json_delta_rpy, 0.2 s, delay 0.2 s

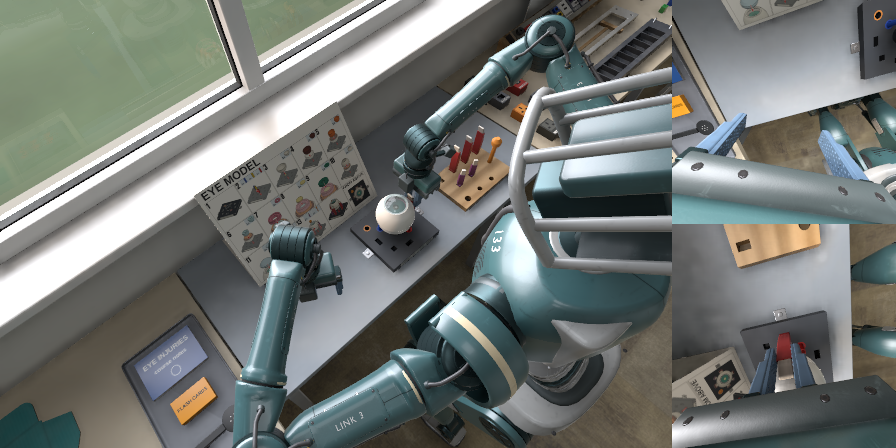R 395 -54 106, 1 1 -100, -100 -1 -1, 21. L 319 316 213, 0 0 -100, -48 -88 0, 100. Base. Camera 15 417 970, 45 -27 -85, -63 -77 -9

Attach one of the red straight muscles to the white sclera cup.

{"right": {"position": {"x": 0.0, "y": 0.0, "z": -1.1}, "grip": 0.09}}
